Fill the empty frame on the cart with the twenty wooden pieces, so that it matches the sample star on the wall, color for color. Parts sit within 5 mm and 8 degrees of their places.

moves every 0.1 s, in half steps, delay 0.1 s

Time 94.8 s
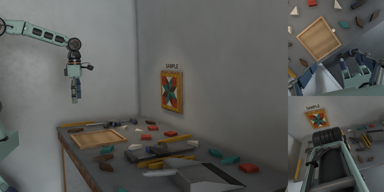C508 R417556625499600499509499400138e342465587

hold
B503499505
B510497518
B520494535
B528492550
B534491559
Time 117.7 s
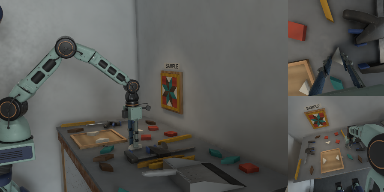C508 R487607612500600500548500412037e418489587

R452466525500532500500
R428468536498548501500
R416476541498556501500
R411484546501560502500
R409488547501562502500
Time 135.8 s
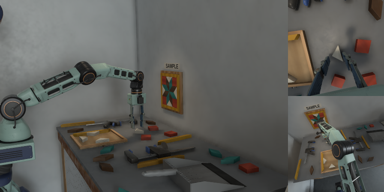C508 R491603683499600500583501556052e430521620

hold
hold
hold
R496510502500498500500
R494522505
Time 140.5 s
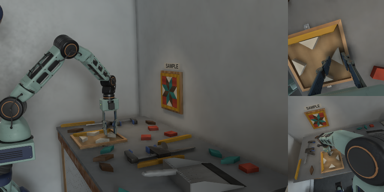C508 R453605663500600499591501542044e415489601

R551468476503528501500
R577478466505540502500
R594488461505550502488
R599492456505554502500
R597492457506554499500
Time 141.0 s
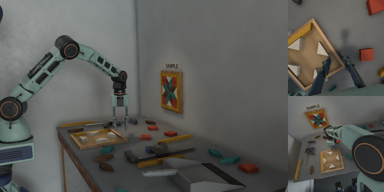C508 R471599655499600502600501508037e417490596

R597494457506554499500e530528484
R601496457505554497500e533534487
R601500455505554497500
R597502457505554497500
R599506456505554496500
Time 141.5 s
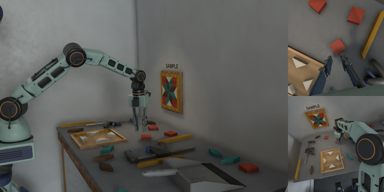C508 R498598643502600508590501457032e426498593

R598508459504552494500
R597508457504552494500
R590510460503548496500
R568518471503538496500
R544524482502524495500
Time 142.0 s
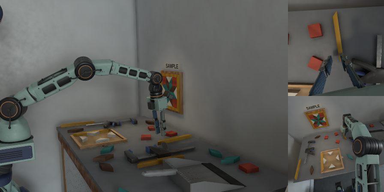C508 R525601632510599508558501419032e437517595

R522516490500512496500
hold
hold
R501500502
hold
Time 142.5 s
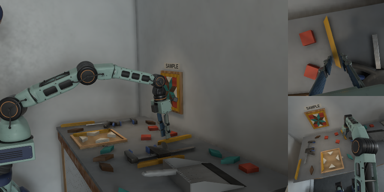C508 R528603630512599508554500416032e438519595

hold
hold
R500510500
R499522503500498500500
R499526503
R499520503500500500478
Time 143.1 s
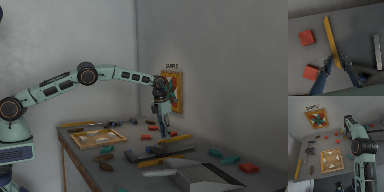C508 R528606631512599508554500416032e438520596

R500510500
R500506500
hold
hold
hold
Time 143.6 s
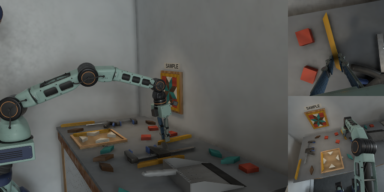C508 R528609631512599508554500416019e439521596

hold
R500492500
R496480502500496500500
R476464509500484500500
R451456518500468500500
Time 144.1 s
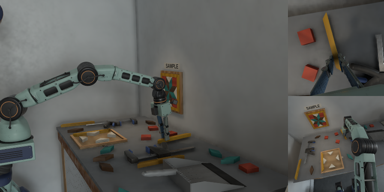C508 R527606631511599508557500418019e438520596

R427462527499452498500
R411476532500440500500
R403486534500436500500
R401490535502434499500
R404492536501436502500e474464472
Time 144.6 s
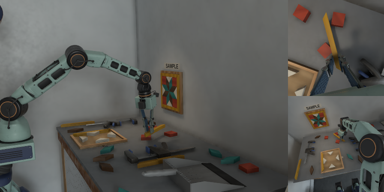C508 R504599639508599513590499456019e428501590

R406494535501436502500
R401496535501436502500
R405496533501438502500
R411500532501440502500
R419504529501444502500
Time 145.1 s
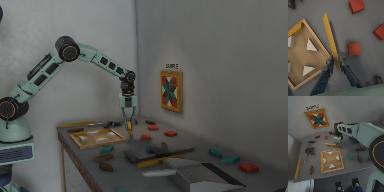C508 R478598649498599515599499516019e421491585

R439510522501460502500
R458518515501474502500
R480516509501486502500
R495506503
hold
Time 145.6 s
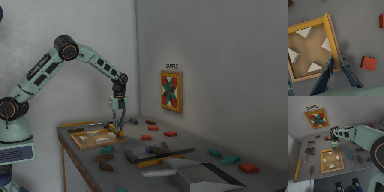C508 R466601653493599514590500543019e419490584

hold
hold
R500512500
R498522501498500501500
R496518500498502501500
R495508498
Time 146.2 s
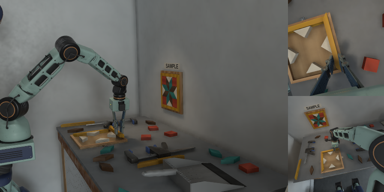C508 R465604653492599514590501543019e421491585

R495506498
R497508499
R502506499
R504504500
R503508501497498499500
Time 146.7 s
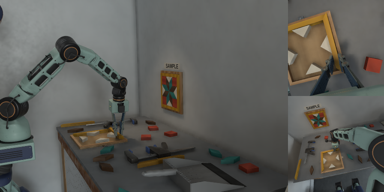C508 R465605653493599514591501542019e421492585

R501512502496498497500
hold
hold
R500500500
hold
R500500500500500500510
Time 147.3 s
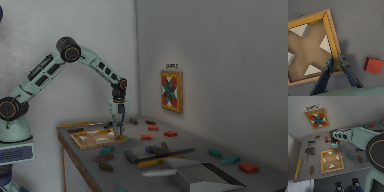C508 R465607653494599512590501543019e421492587

R500500500500500500507
hold
hold
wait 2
R500490500
R503480501500504500500
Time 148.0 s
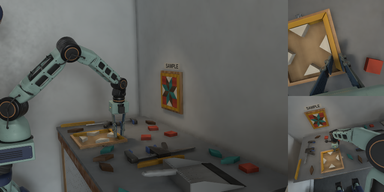C508 R465607653494599512590501543026e421492587

R513474514501516502500
R527474529504530503540
R542480542508544503540
R549486552510554502540
R555490556509560500533
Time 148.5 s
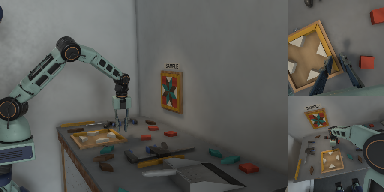C508 R471601659495599516597501522035e421492589

R552492555509558500500
R554492554510558498500
R555494556510560498500
R553494557509560496500
R554498554508560494500
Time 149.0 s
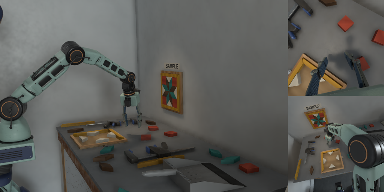C508 R486599674507597524594501466068e423497601

R554502554508560494500
R554504554507558492500
R554506554507558490500
R554506554507560490500
R554506550505556491500
